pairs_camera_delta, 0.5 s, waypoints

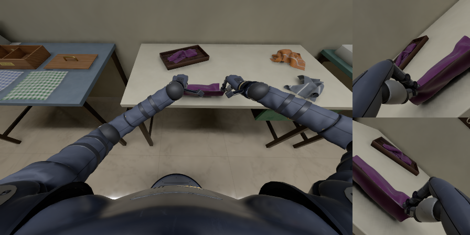R 268 -160 665, -8 19 98, -20 -96 17, 0, tips 15 42 125, 24 49 125, 6 51 126, -10 43 56, -22 42 50. L 43 -164 665, 8 19 98, -19 97 -17, 0, tips 15 -43 125, 26 -48 125, 6 -50 126, -10 -43 56, -22 -42 51. Base. Head 0 57. Camera 1401, 0 -54 -84

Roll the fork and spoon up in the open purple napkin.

R: position x=+0 y=-23 z=+1 rotation rx=-4.9 ry=+0.9 rz=-0.6 thumb thumb_x=+2 thumb_y=+15 thumb_z=-6 index index_x=-2 index_y=-6 index_z=-3 middle middle_x=+0 middle_y=-8 middle_z=-5 ring ring_x=+0 ring_y=+0 ring_z=+0 little little_x=+0 little_y=+0 little_z=+0 | L: position x=+0 y=-22 z=+2 rotation rx=-5.2 ry=-0.7 rz=+1.1 thumb thumb_x=+4 thumb_y=-30 thumb_z=-14 index index_x=-7 index_y=+14 index_z=-6 middle middle_x=-2 middle_y=+14 middle_z=-8 ring ring_x=+0 ring_y=+0 ring_z=+0 little little_x=+1 little_y=+0 little_z=+0 | base forward=+0 left=+0 turn_left=+0.0
